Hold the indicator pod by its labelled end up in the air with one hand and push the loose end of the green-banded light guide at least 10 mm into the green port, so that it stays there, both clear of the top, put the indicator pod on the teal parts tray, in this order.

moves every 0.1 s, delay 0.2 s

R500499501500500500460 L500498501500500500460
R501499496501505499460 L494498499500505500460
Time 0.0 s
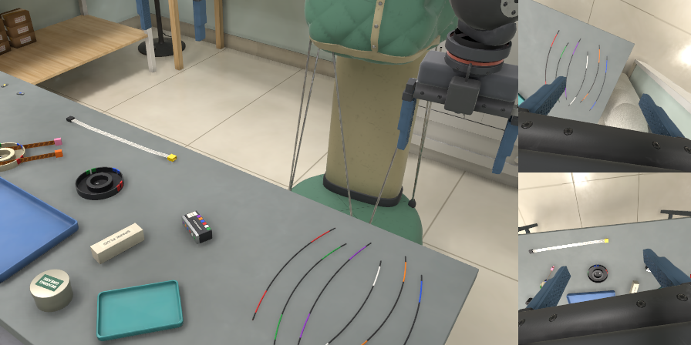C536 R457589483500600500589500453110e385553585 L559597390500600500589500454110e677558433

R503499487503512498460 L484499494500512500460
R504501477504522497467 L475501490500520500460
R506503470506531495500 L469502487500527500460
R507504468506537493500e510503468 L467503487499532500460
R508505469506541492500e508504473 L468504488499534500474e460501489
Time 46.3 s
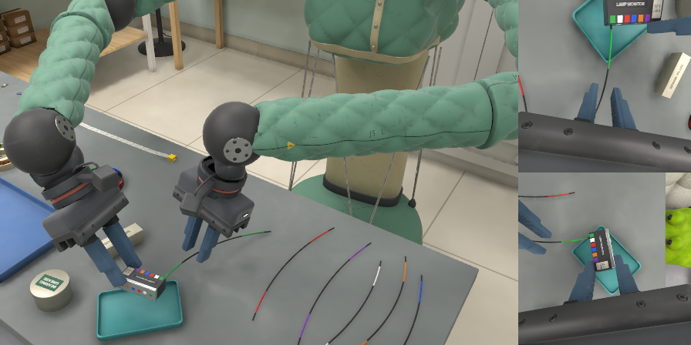C536 R451638377547583470466485407029e420585522 L472645395469595494424479561018e613586424

hold
L501498500500500500497
hold
R500498501 L500499501500500500497
hold
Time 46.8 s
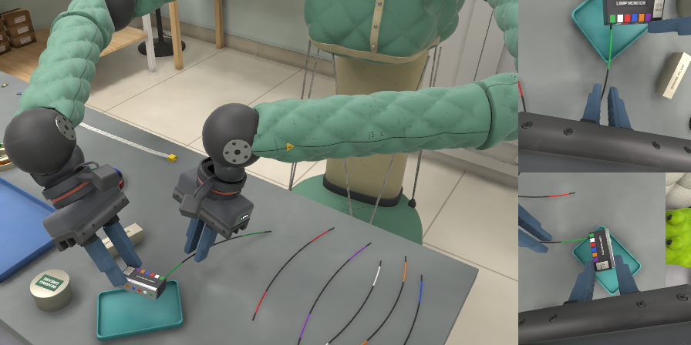C536 R451638377547583470466485407029e420585522 L472645395470595494424479562012e613586424

L500498501500500500497
hold
R501498501 L501498501
hold
hold
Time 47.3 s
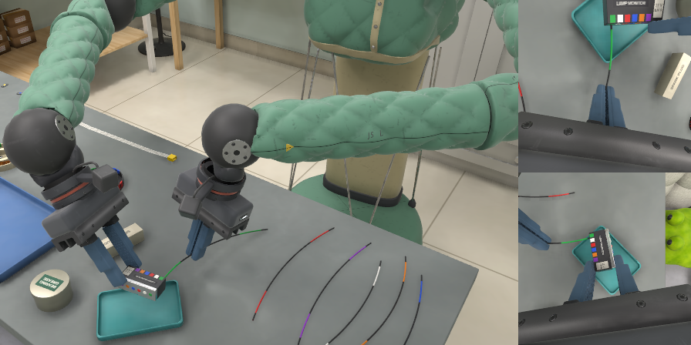C536 R451638377547583470466485407029e420585522 L472646395470595494424479562002e613586425

hold
L500498500
L500498499
hold
hold
L500498501
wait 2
R500500501 L500499501
R500502501501500499500 L500501500501500499500
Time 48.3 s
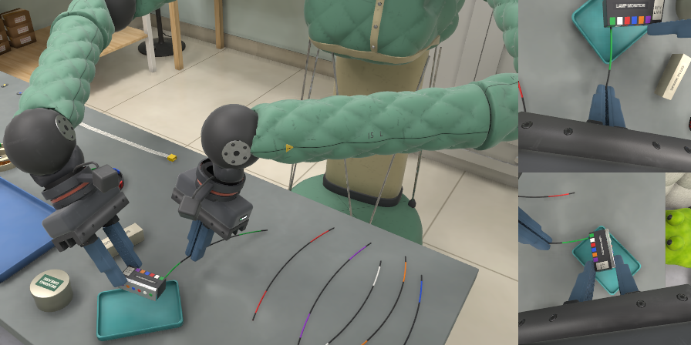C536 R451638377547583470466485407029e420585522 L472645395470595494424479562002e613586425

R500506500503500497500 L500503500503500497500
R499509499504500496500 L500504500504500496500
R499511499504500496500 L499505500504500496500
R499510500504500497500 L499505500504500496500
R499509500504500497500 L500505501504500496500
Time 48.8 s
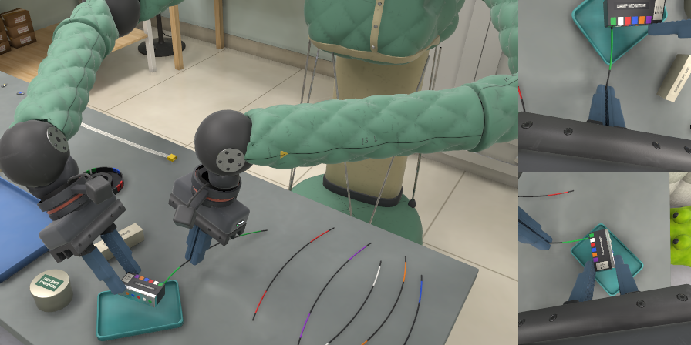C536 R450643377551582474466492406029e424588519 L471648394474597499423480561002e609587425

R501509500504500496500 L500504501504500497500
R501508501503500497500 L501504501503500497500
R500506501502500498500 L501502500502500497500
R500503501502500498500 L500501500502500498500
R501502501 L500500501
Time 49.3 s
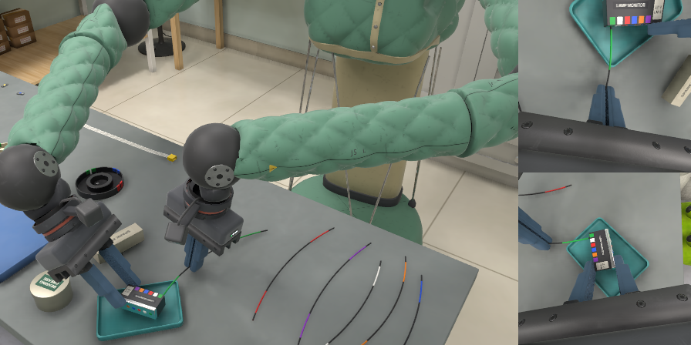C536 R449648376555581479466499406029e429591515 L471651394480598505422481559002e604587426

hold
hold
hold
L501498500500500500515
hold
hold
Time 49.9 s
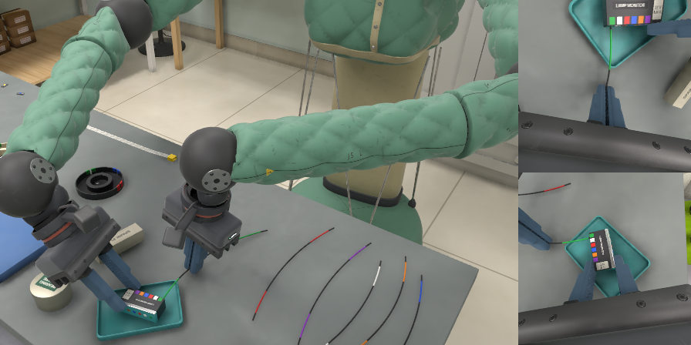C536 R449649376556580480466501406029e430591514 L471651394481598506422481559002e604588426

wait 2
R501499502
R501500502
hold
R501499501
hold
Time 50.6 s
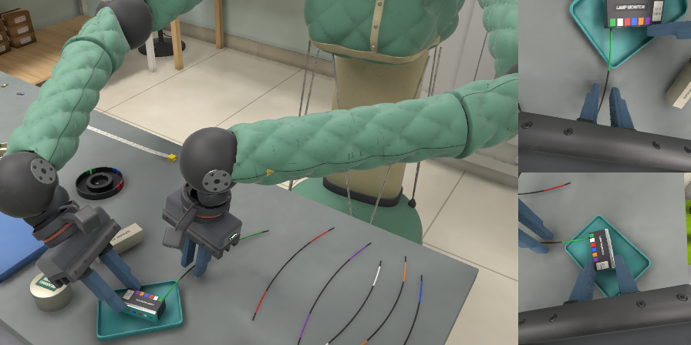C536 R449649376556580480466501406029e430592514 L471651394481598506422481559017e603588426

hold
R501499502500500500510
hold
hold
R500498501
hold
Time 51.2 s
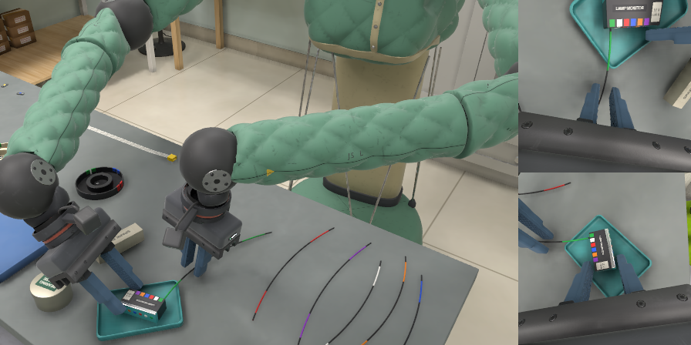C536 R450650376557580480466501406039e430592515 L471651394481598506422481559017e603588426

hold
hold
R499489502 L502489501500500500504
R497477503500500501511 L505477500500500500524e496491499
R493462504 L512462497e504483497
R491452505 L518452494
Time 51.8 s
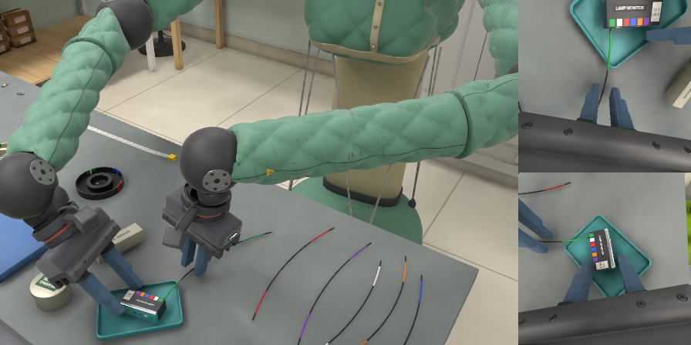C536 R449647376557580480466501406039e429590515 L471649394481598507422481559030e604585425

R490447505e504477491 L523449491
R491452505e505478492 L523457491
R495471503 L514475494
R499488501 L505491498
L500499501
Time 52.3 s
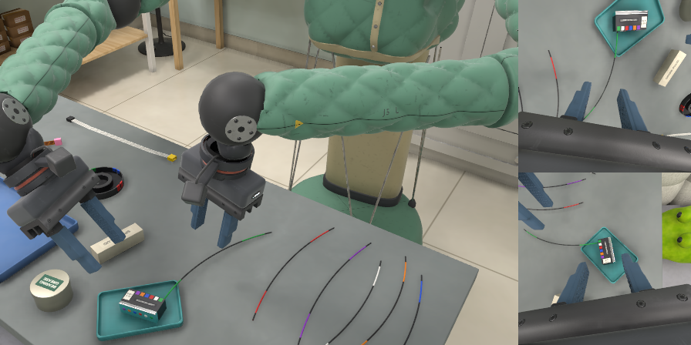C536 R444625378556580480466500406050e424579517 L481627390481598506422481559041e613575423

R500499501
hold
hold
hold
hold
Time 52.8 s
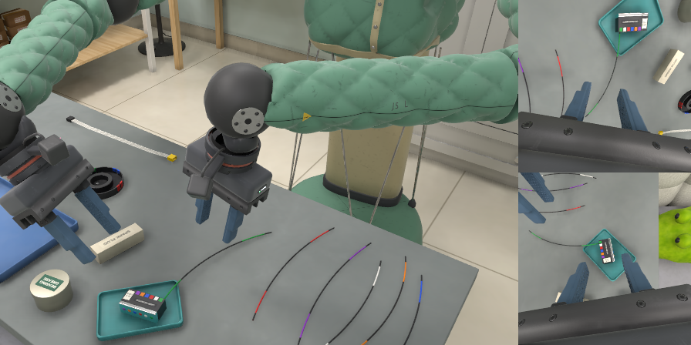C536 R444624378556580480466501406050e424579517 L481627389481598507422481559041e614575423

hold
hold
hold
hold
hold
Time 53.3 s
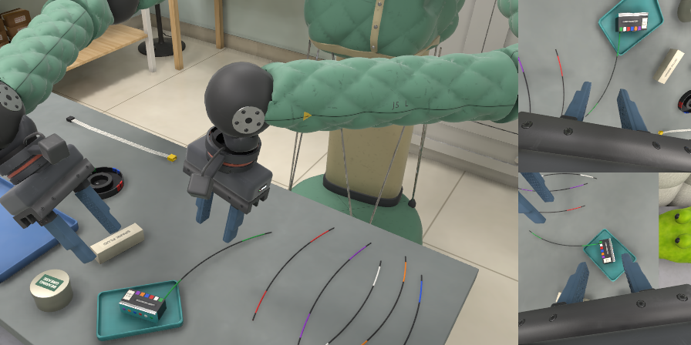C536 R444624378556580480466501406050e424579517 L481627389481598507422481559041e613575423

hold
hold
hold
hold
hold
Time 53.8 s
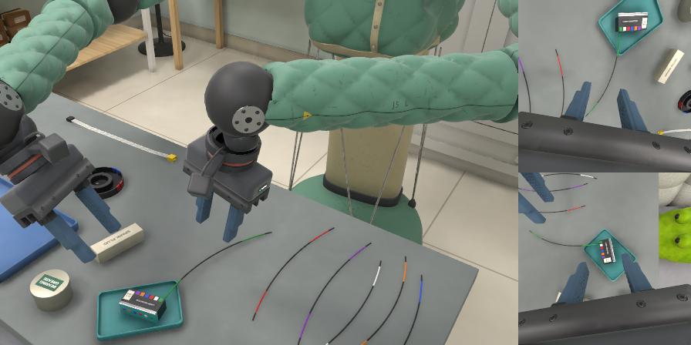C536 R444624378556580480466501406050e424579517 L481627389481598507422481559041e614575423

done
